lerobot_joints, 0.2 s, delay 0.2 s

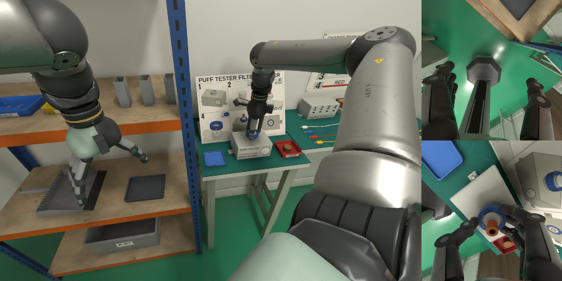R joints -29 116 13 83 -73 24 158, 458 -615 104, 1 0 -100, 47 -88 1, 47, tips 0 -32 144, 23 23 146, 0 32 146, -23 21 146. L joints 133 -5 -110 85 -71 45 -90, 477 -89 237, 0 0 -100, 0 -100 0, 126, tips 0 76 145, 23 -74 147, 0 -74 147, -23 -74 147. Torso joints 630. Base. Camera 117 -61 567, 57 -52 -63, -68 -73 0
{"right_j1.pos": -29.2, "right_j2.pos": 115.8, "right_j3.pos": 12.9, "right_j4.pos": 82.6, "right_j5.pos": -73.4, "right_j6.pos": 24.2, "right_j7.pos": 157.9, "right_grip.pos": 37, "right_thumb_x.pos": 0.0, "right_thumb_y.pos": -32.2, "right_thumb_z.pos": 144.4, "right_index_x.pos": 23.0, "right_index_y.pos": 22.7, "right_index_z.pos": 146.2, "right_middle_x.pos": 0.0, "right_middle_y.pos": 32.2, "right_middle_z.pos": 146.4, "right_ring_x.pos": -23.0, "right_ring_y.pos": 21.2, "right_ring_z.pos": 146.5, "left_j1.pos": 132.8, "left_j2.pos": -4.8, "left_j3.pos": -109.6, "left_j4.pos": 84.5, "left_j5.pos": -70.8, "left_j6.pos": 44.5, "left_j7.pos": -90.5, "left_grip.pos": 100, "left_thumb_x.pos": 0.0, "left_thumb_y.pos": 75.7, "left_thumb_z.pos": 144.9, "left_index_x.pos": 23.0, "left_index_y.pos": -74.0, "left_index_z.pos": 146.6, "left_middle_x.pos": 0.0, "left_middle_y.pos": -74.0, "left_middle_z.pos": 146.6, "left_ring_x.pos": -23.0, "left_ring_y.pos": -74.0, "left_ring_z.pos": 146.6, "t1.pos": 629.6, "forward.pos": 0.0, "left.pos": 0.0, "turn_left.pos": 0.0}

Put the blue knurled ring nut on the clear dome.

{"right_j1.pos": -29.0, "right_j2.pos": 116.2, "right_j3.pos": 12.2, "right_j4.pos": 82.7, "right_j5.pos": -72.8, "right_j6.pos": 24.7, "right_j7.pos": 153.3, "right_grip.pos": 39, "right_thumb_x.pos": 0.0, "right_thumb_y.pos": -32.9, "right_thumb_z.pos": 144.4, "right_index_x.pos": 23.0, "right_index_y.pos": 24.7, "right_index_z.pos": 146.3, "right_middle_x.pos": 0.0, "right_middle_y.pos": 34.1, "right_middle_z.pos": 146.6, "right_ring_x.pos": -23.0, "right_ring_y.pos": 23.1, "right_ring_z.pos": 146.6, "left_j1.pos": 132.8, "left_j2.pos": -4.8, "left_j3.pos": -109.6, "left_j4.pos": 84.5, "left_j5.pos": -70.8, "left_j6.pos": 44.6, "left_j7.pos": -90.5, "left_grip.pos": 100, "left_thumb_x.pos": 0.0, "left_thumb_y.pos": 75.7, "left_thumb_z.pos": 144.9, "left_index_x.pos": 23.0, "left_index_y.pos": -74.0, "left_index_z.pos": 146.6, "left_middle_x.pos": 0.0, "left_middle_y.pos": -74.0, "left_middle_z.pos": 146.6, "left_ring_x.pos": -23.0, "left_ring_y.pos": -74.0, "left_ring_z.pos": 146.6, "t1.pos": 629.5, "forward.pos": 0.0, "left.pos": 0.0, "turn_left.pos": 0.0}
